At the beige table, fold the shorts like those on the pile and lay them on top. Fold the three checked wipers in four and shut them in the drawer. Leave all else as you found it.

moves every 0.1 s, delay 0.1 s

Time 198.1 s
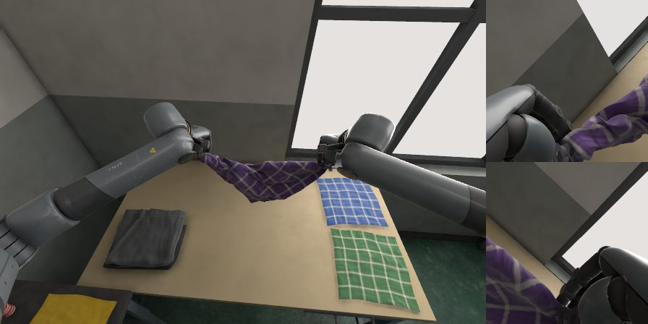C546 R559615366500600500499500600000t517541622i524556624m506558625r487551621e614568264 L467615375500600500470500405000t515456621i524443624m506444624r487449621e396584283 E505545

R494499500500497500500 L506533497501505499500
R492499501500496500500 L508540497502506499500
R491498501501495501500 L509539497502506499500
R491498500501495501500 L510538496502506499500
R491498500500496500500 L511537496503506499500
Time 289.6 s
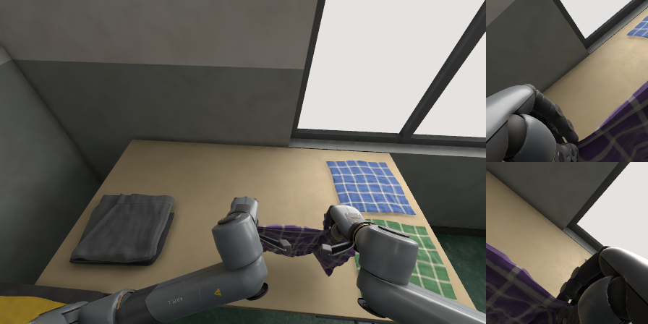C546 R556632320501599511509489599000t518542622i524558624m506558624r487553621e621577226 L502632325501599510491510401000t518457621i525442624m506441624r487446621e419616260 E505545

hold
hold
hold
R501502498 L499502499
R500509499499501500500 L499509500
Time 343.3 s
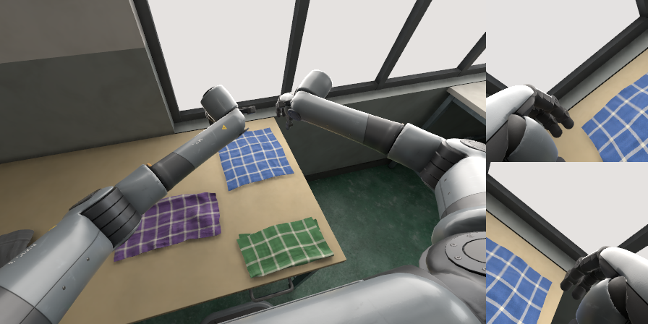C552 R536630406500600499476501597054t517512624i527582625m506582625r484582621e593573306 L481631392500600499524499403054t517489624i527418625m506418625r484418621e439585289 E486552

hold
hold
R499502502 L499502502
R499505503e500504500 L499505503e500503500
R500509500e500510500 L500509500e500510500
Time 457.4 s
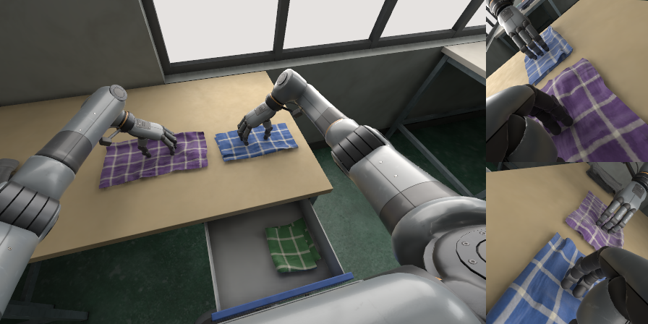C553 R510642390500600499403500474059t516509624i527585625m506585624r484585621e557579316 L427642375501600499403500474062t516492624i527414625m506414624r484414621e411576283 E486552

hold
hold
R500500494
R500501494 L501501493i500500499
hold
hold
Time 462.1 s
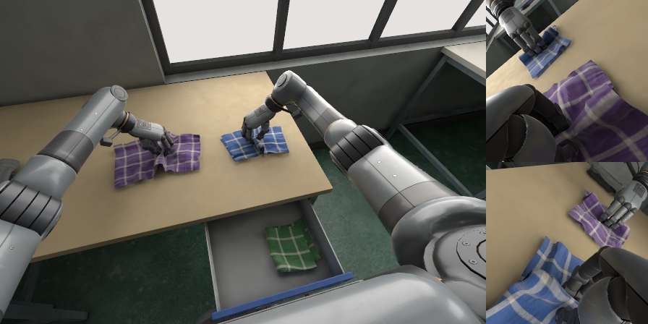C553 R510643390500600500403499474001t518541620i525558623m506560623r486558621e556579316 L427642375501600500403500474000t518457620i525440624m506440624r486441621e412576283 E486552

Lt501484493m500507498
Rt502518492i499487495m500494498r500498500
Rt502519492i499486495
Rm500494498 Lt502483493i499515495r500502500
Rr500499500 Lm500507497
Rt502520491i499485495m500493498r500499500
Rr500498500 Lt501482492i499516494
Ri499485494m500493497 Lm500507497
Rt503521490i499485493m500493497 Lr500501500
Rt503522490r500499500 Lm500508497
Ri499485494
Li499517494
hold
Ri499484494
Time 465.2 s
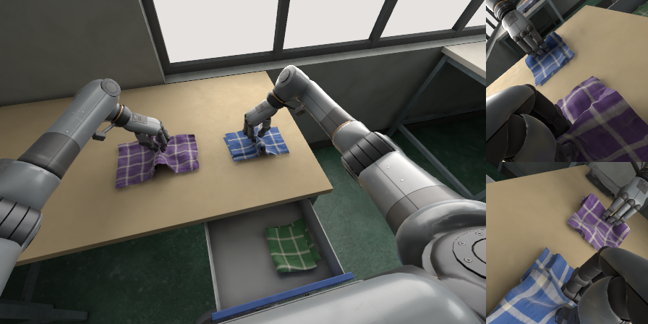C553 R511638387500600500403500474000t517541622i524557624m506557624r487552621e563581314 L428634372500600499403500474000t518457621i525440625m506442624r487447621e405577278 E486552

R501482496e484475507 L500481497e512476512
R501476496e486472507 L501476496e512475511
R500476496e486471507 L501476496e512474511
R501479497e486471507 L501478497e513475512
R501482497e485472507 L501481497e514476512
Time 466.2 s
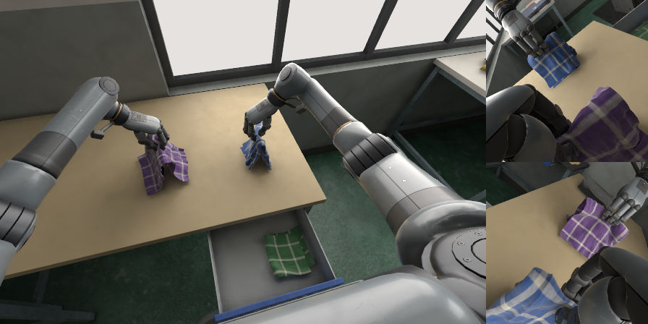C553 R511636387500600500403500474000t517541622i524557624m506557624r487552621e563582313 L428632372500600499403500474000t518457621i525440625m506442624r487448621e404577278 E486552

R501482497e483472508 L500483497e514476513
R501482497e484473507 L501482497e515476513
R501482496e484472508 L501482496e515476513
R501481496e484471508 L501480496e514475513
R501481496e483471508 L501481496e514475513
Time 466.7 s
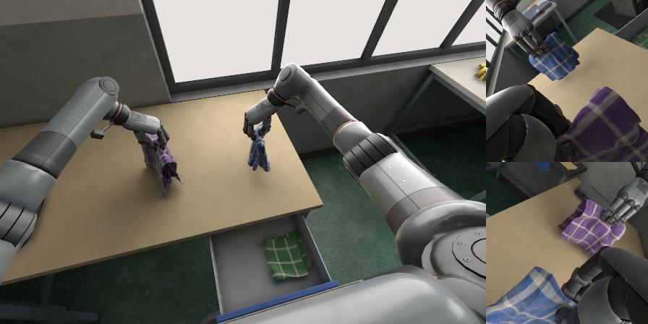C553 R511636387500600500403500474000t517541622i524557624m506557624r487552621e564582313 L428632372500600499403500474000t518457621i525440625m506442624r487448621e404576277 E486552

R500482496e482472508 L501483496e515475514
R500486496e481472508 L500487497e517476514
Re481478508 L500493497e517482514
R501498497 Le517489514
hold
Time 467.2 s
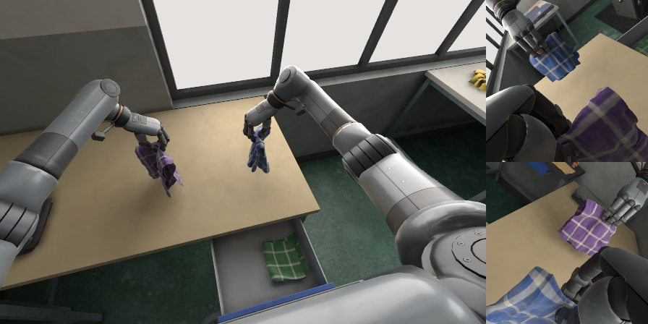C553 R511638387500600500403500474000t517541622i524557624m506557624r487552621e563582313 L427634372500600499403500474000t518457621i525440625m506442624r487448621e404577278 E486552

hold
L501498496
hold
hold
hold
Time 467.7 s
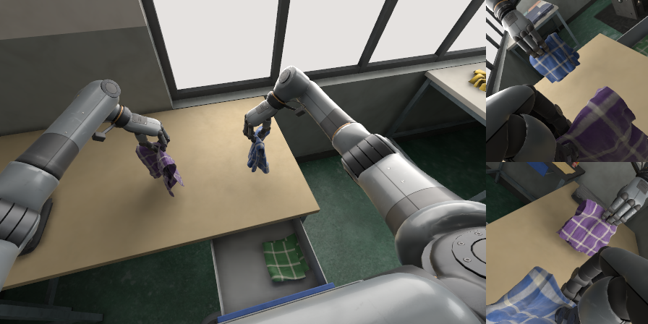C553 R511638387500600499403500474000t517541622i524557624m506557624r487552621e563582313 L427634372500600499403500474000t518457621i525440625m506442624r487448621e404577277 E486552

hold
hold
L501499496
hold
hold
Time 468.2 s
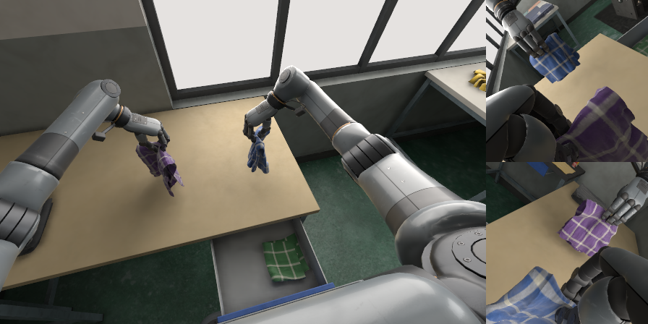C553 R511638387500600500403500474000t517541622i524557624m506557624r487552621e563582313 L428634372500600499403500474000t518457621i525440625m506442624r487448621e404577277 E486552

hold
hold
hold
hold
hold
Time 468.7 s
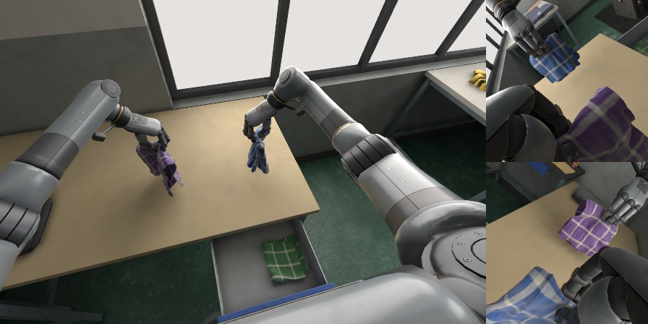C553 R511638387500600500403500474000t517541622i524557624m506557624r487552621e563582313 L428634372500600499403500474000t518457621i525440625m506442624r487448621e404577277 E486552

hold
hold
hold
hold
hold
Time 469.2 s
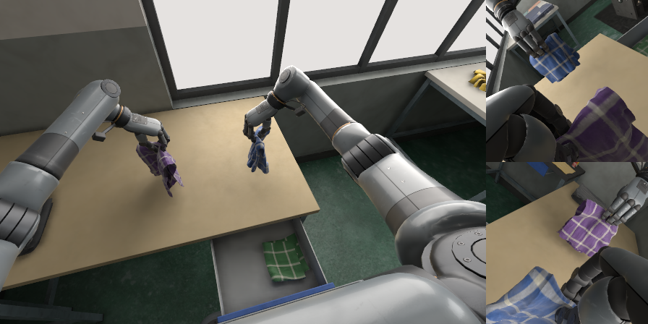C553 R511638387500600500403500474000t517541622i524557624m506557624r487552621e563582313 L428634372500600499403500474000t518457621i525440625m506442624r487448621e404577277 E486552

hold
hold
hold
hold
hold
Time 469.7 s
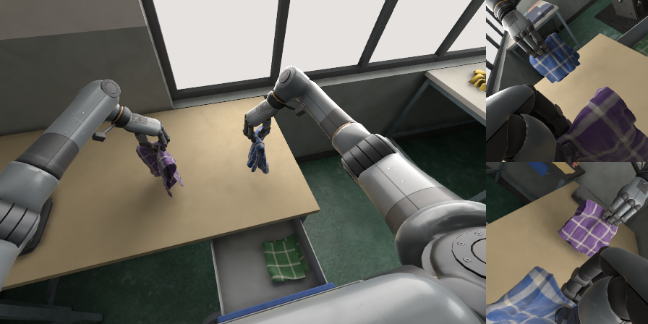C553 R511638387500600500403500474000t517541622i524557624m506557624r487552621e563582313 L428634372500600499403500474000t518457621i525440625m506442624r487448621e404577277 E486552

hold
hold
hold
L503499483
L506500469501500500500
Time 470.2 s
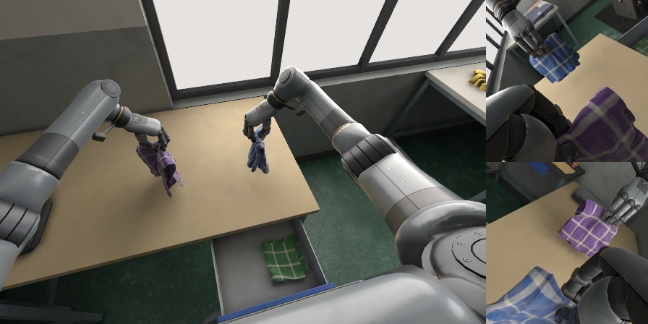C553 R511638387500600500403500474000t517541622i524557624m506557624r487552621e563582313 L428634372500600499403500474000t518457621i525440625m506442624r487448621e404577277 E486552

L507500462
L508500461
L510501461500500500500
L511501461e488505479
L511501460500500500500
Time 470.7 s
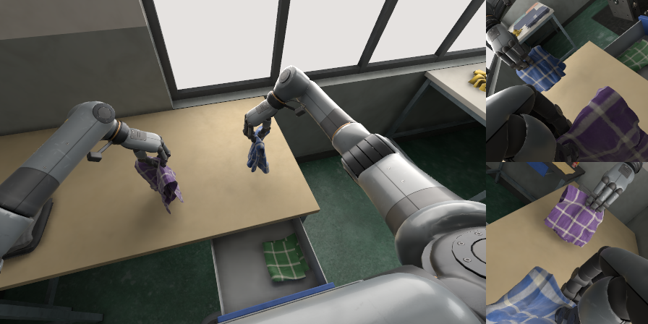C553 R511638387500600500403500474000t517541622i524557624m506557624r487552621e563582313 L432634354500600501403500474000t518457621i525440625m506442624r487448621e393585260 E486552

L510501459
L510501456
L511501454
L513502452
L514502452500501500500
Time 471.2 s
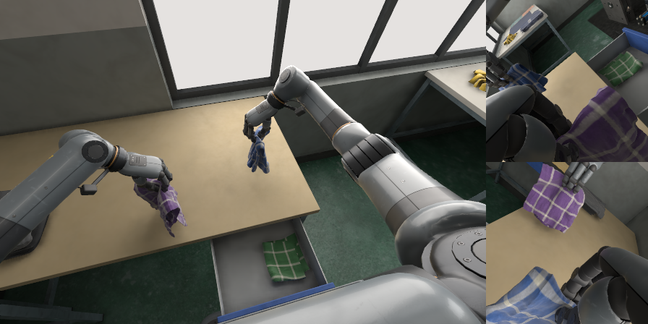C553 R511638387500600499403500474000t517541622i524557624m506557624r487552621e563582313 L437634332499600501403500474000t518457621i525440625m506442624r487448621e384586241 E486552

L514502451
L514503452
L515504456
L515505459499501499500
L516508463
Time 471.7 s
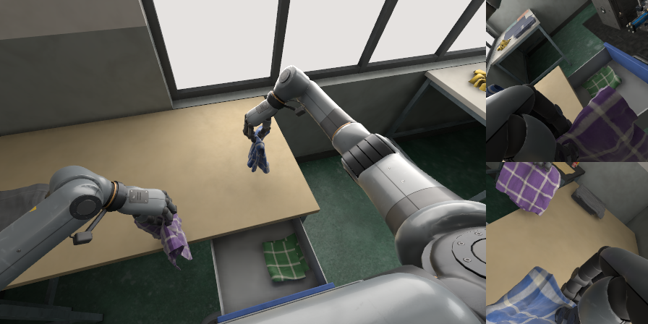C553 R511638387500600499403500474000t517541622i524557624m506557624r487552621e563582313 L445636308499600501403500475000t518457621i525440625m506442624r487448621e380583222 E486552

L517512465
L517518467500500500500
L516522470
L514526474
L511528479
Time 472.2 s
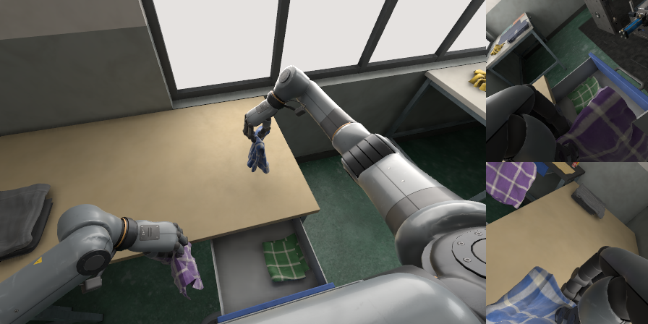C553 R511638387500600499403500474000t517541622i524557624m506557624r487552621e563582313 L453643290500600501403500476000t518457621i525440625m506442624r487448621e380583210 E486552

L510529485500500501500
L511530490500500502500
L512532495499500502500
L512531498499500502500
L508520499
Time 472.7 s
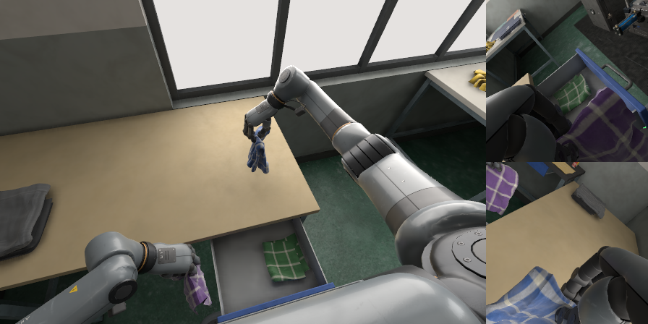C553 R511638387500600500403500474000t517541622i524557624m506557624r487552621e563582313 L459659283498600500403498476000t518457621i525440625m506442624r487448621e386591207 E486552

hold
hold
hold
hold
L501501499501500501500
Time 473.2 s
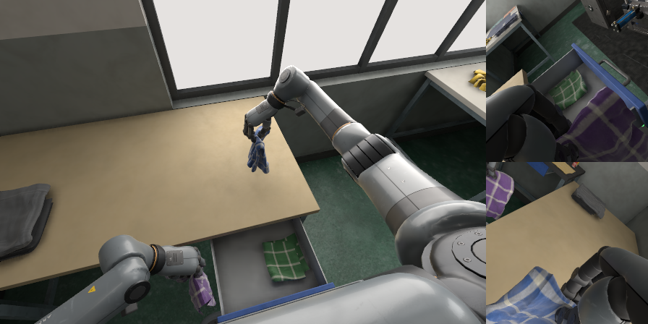C553 R511638387500600500403500474000t517541622i524557624m506557624r487552621e563582313 L461664283497600499403497476000t518457621i525440625m506442624r487448621e388594208 E486552

hold
hold
hold
hold
hold
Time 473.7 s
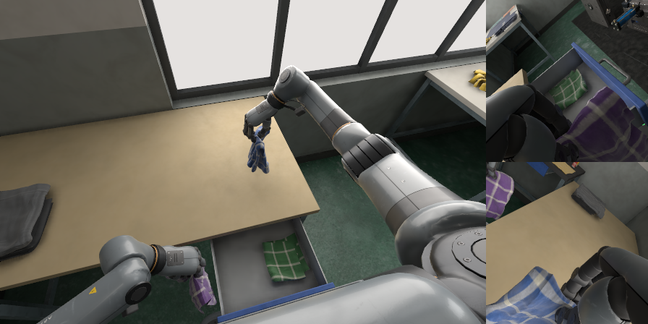C553 R511638387500600500403500474000t517541622i524557624m506557624r487552621e563582313 L461664284496600500403496476000t518457621i525440625m506442624r487448621e388594207 E486552

hold
hold
hold
hold
hold
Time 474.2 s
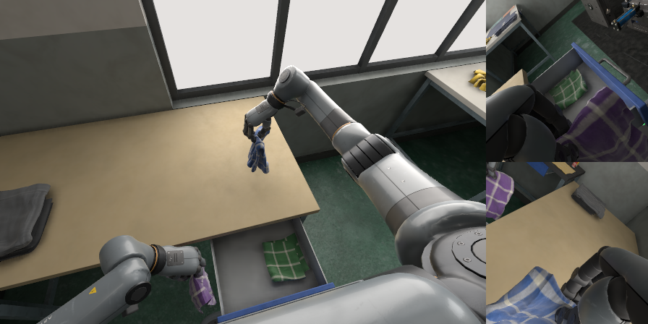C553 R511638387500600500403500474000t517541622i524557624m506557624r487552621e563582313 L461664284496600500403496476000t518457621i525440625m506442624r487448621e388594207 E486552

hold
hold
hold
hold
hold
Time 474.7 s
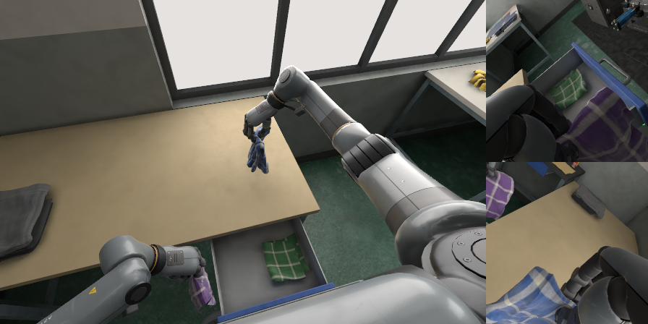C553 R511638387500600500403500474000t517541622i524557624m506557624r487552621e563582313 L461664284496600500403496476000t518457621i525440625m506442624r487448621e388594207 E486552

L504505502500500501500
L509509505499500503500
L512511506499500504500
L513511506499500503500
L515511506499500503500
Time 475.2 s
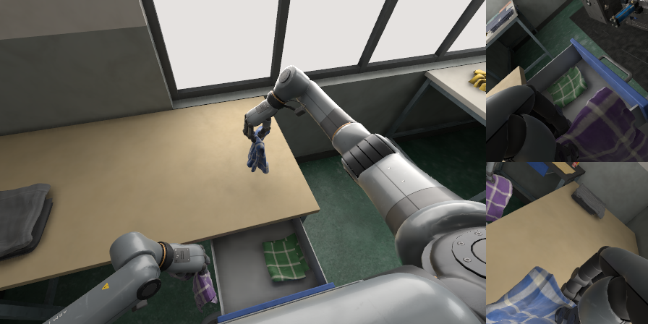C553 R511638387500600500403500474000t517541622i524557624m506557624r487552621e563582313 L465667286492600499403492476000t518457621i525440625m506442624r487448621e393600212 E486552

L517511505500500504500
L519511505500500504500
L520511504499500504500
L520511504499500504500
L520511504500500504500
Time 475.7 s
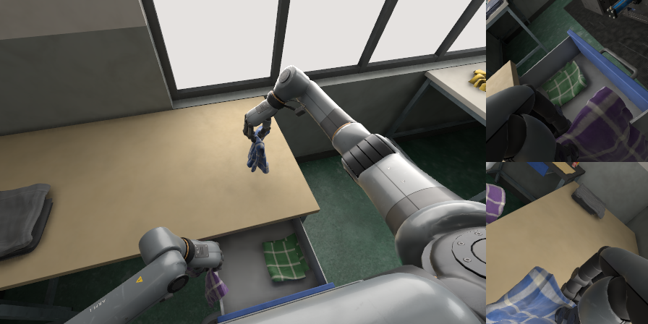C553 R511638387500600500403500474000t517541622i524557624m506557624r487552621e563582313 L473672289486599497404486476000t518457621i525440625m506442624r487448621e399606218 E486552

L520512504500500503500
L519512503500500502500
L518513503500500502500
L518513503500500502500
L519513503500500502500
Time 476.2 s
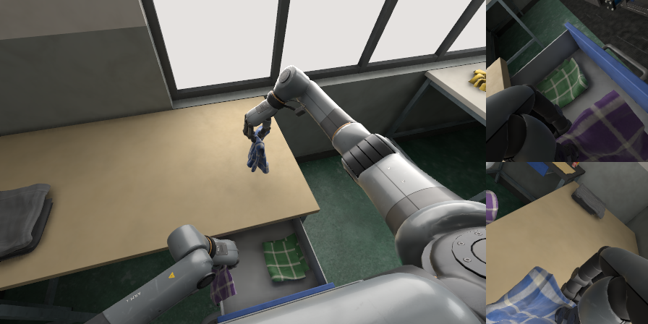C553 R511638387500600500403500474000t517541622i524557624m506557624r487552621e563582313 L483678292481598496405480476000t518457621i525440625m506442624r487448621e409612224 E486552

L519513503500500502500
L519513503500500502500
L519513503500500502500
L521513503500500502500
L522512504
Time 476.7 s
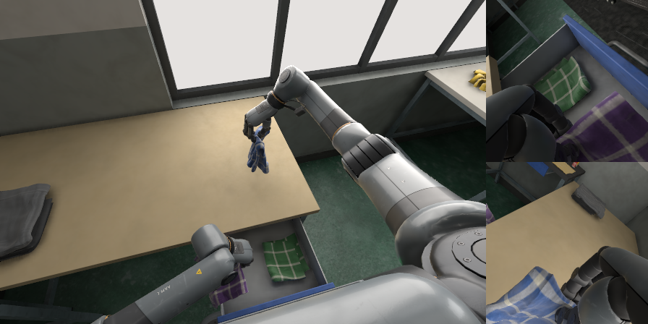C553 R511638387500600500403500474000t517541622i524557624m506557624r487552621e563582313 L493685294477597495406476476000t518457621i525440625m506442624r487448621e418616230 E486552

L523512505500500501500
L521511504
L514507501500501501500
hold
hold
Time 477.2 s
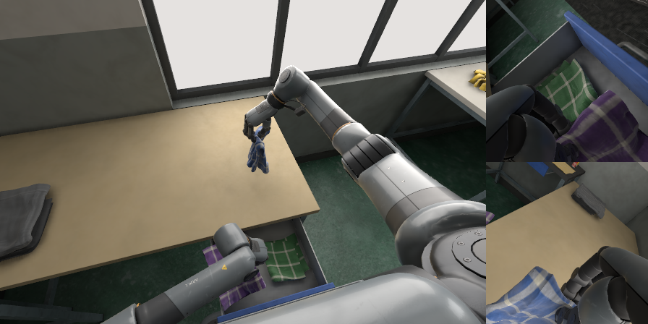C553 R511638387500600500403500474000t517541622i524557624m506557624r487552621e563582313 L504691296474596495406474477000t518457621i525440625m506442624r487448621e428618236 E486552

hold
hold
hold
hold
hold
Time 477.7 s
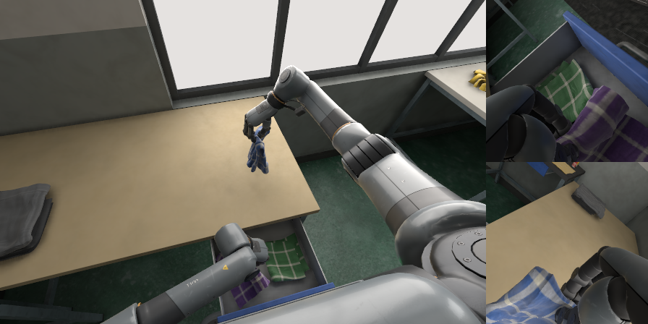C553 R511638387500600500403500474000t517541622i524557624m506557624r487552621e563582313 L504691296474596495406474477000t518457621i525440625m506442624r487448621e428618236 E486552

hold
hold
hold
hold
hold
L506507500500503500500
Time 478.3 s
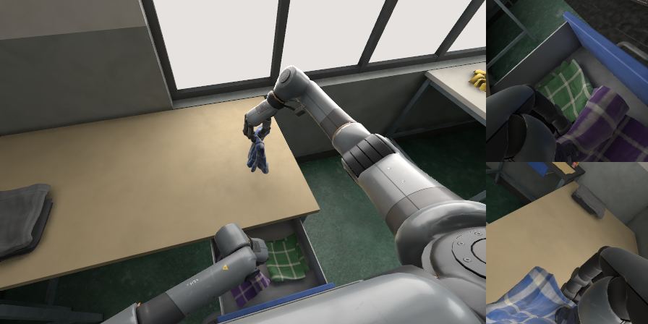C553 R511638387500600500403500474000t517541622i524557624m506557624r487552621e563582313 L504691296474596495406474477000t518457621i525440625m506442624r487448621e429618236 E486552

L513513501500507500500
L516514501500510500500
L515514501500510500500
L514515500501509500500
L513516500501508499500
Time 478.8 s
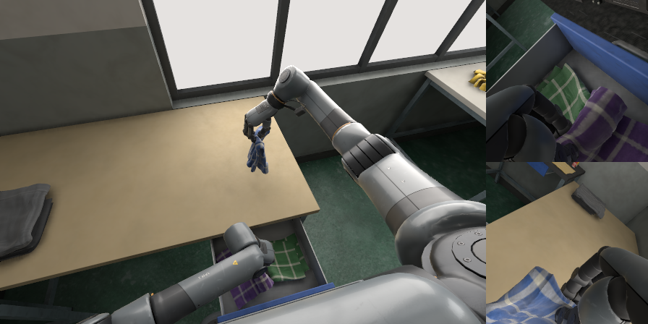C553 R511638387500600500403500474000t517541622i524557624m506557624r487552621e563582313 L510696297474596497404473489000t518457621i525440625m506442624r487448621e434618242 E486552

L512515499500508499500
L510514499500508500500
L509514499500506500500
L508513499500505500500
L507510499500504500500
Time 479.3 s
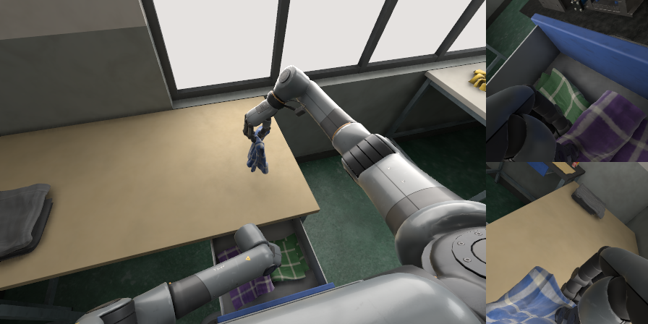C553 R511638387500600500403500474000t517541622i524557624m506557624r487552621e563582313 L516704298474597501404474502000t518457621i525440625m506442624r487448621e442616247 E486552

L505508499501503500500
L503505499
hold
hold
hold
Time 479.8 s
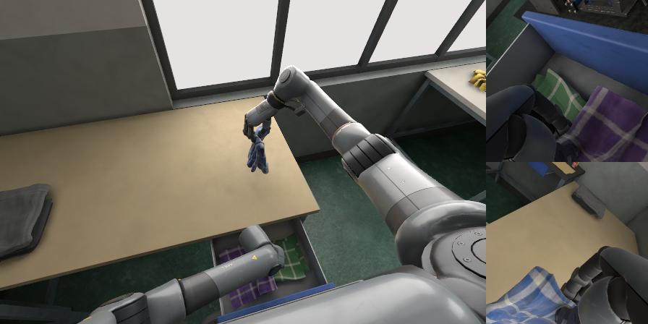C553 R511638387500600500403500474000t517541622i524557624m506557624r487552621e563582313 L519708298474597503404474507000t518457621i525440625m506442624r487448621e446616249 E486552

hold
L499501498
L499502498t501485494i499514495m500506497r500498500
Lt499499499i500505498m500500499r499493500e503495511
L500501499t499510502i500498500m500496500r499490500
L499501499t498512502i500497500m500495500
Lt499512502i500495500
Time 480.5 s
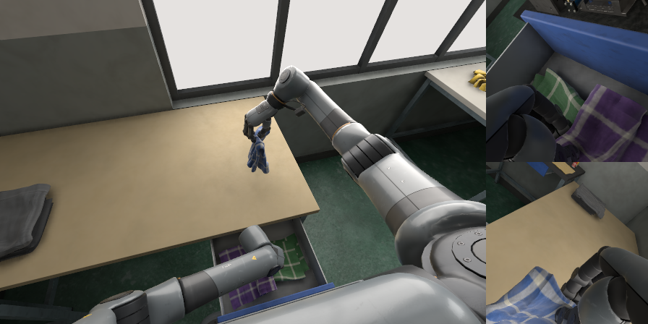C553 R511638387500600500403500474000t517541622i524557624m506557624r487552621e563582313 L518709298474596503404474507002t518460622i525441624m506441624r486442621e446615250 E486552

Lt499505501i500498500
Lt500503500i500498500m500498500r500498500
Lt500503500i500497500m500497500r500496500
Lm500497500
Li500498500
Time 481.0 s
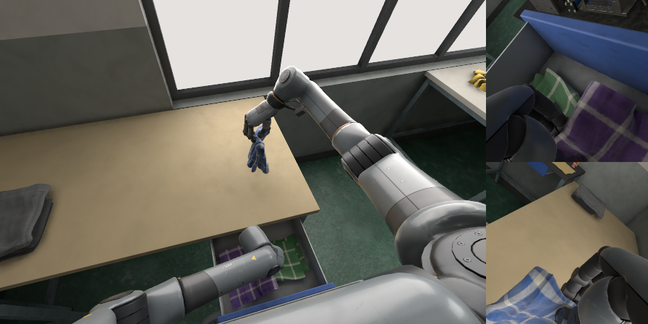C553 R511638387500600500403500474000t517541622i524557624m506557624r487552621e563582313 L518709298474597503404474507019t517471623i525436625m506436624r486436621e446615250 E486552

Lt500502500i500497500m500498500r500497500
Lt500504500i500496500m500496500r500496500
hold
hold
L500500499t500502500i500498500m500498500r500498500
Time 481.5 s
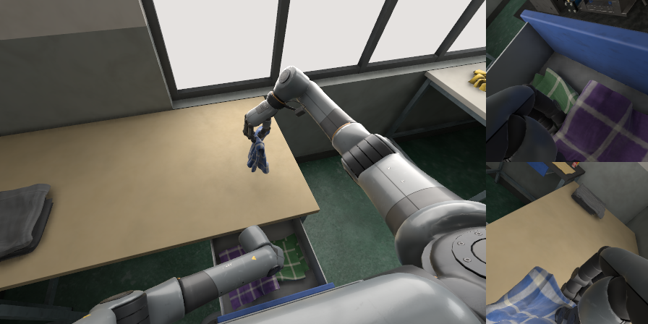C553 R511638387500600500403500474000t517541622i524557624m506557624r487552621e563582313 L518709298474597503404474507029t516476624i526431625m506430624r485430621e446615250 E486552

L504500499499499499500
L508499499499498497500t500502500i500498500m500498500r500498500e505495511
L511497499500498496500e503494514
L511496499500498496500t500503500i500498500m500498500r500498500e502494514
L509493498500497495500t500503500i500497500m500497500r500497500e498496509
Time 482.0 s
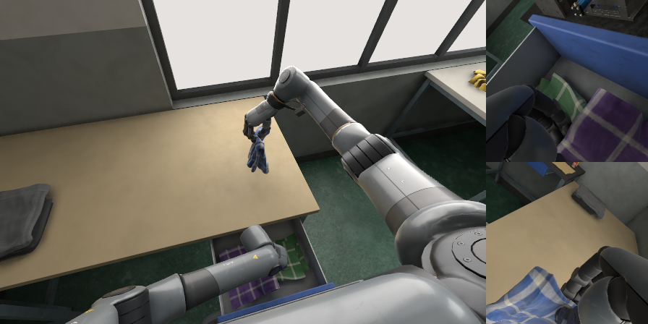C553 R511638387500600500403500474000t517541622i524557624m506557624r487552621e563582313 L522708298478598502402478504033t516478624i526428625m506428624r485428621e446614252 E486552

L506489497500496494500
L502484497500495493500t500504500i500496500m500496500r500496500
L500480498500495493500t500503500i500498500m500498500r500498500
L495475497501494494500t500505500i500496500m500496500r500496500
L490469497501493495500t501502500i500498500m500498500r500498500
